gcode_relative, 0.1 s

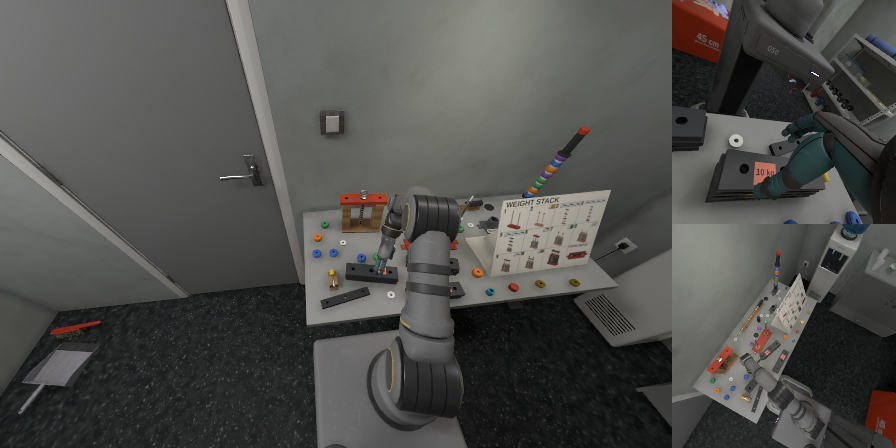R 403 -70 106, -11 -9 -99, -73 68 1, 72, tips 13 -3 105, 18 81 106, 3 81 105. Base. Camera 18 149 790, 66 -8 -75, -12 -99 0

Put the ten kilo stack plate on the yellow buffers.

G91 G1 X4.0 Y10.2 Z-5.3 A0.0 B-0.1 C6.4 S71.8
